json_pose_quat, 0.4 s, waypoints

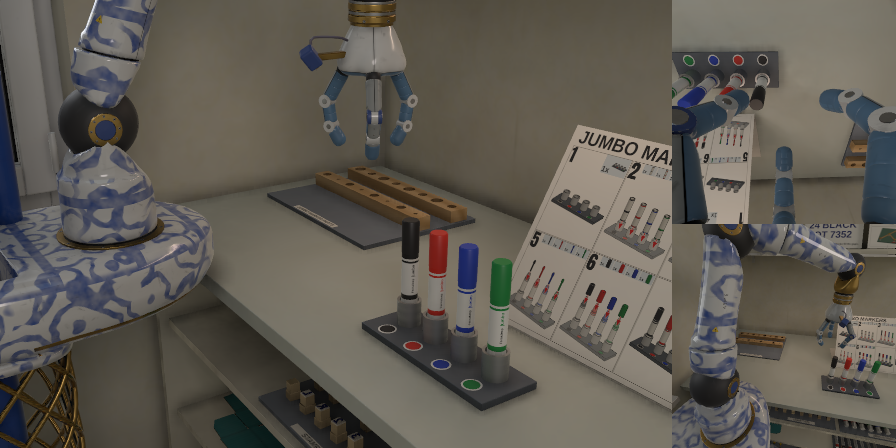R 314 -320 271, 1 3 -100, 53 85 3, 70, tips 0 -43 146, 37 22 147, -37 22 147. Base. Camera -291 -1138 522, 53 78 -34, 83 -56 -1
{"arm": {"position": [0.314, -0.320, 0.271], "rotation": [0.002, -0.275, -0.961, -0.017], "gripper": 0.070, "thumb": [0.000, -0.043, 0.146], "index": [0.037, 0.022, 0.147], "middle": [-0.037, 0.022, 0.147]}, "base": [0.000, 0.000, 0.000]}

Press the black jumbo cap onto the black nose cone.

{"done": true}
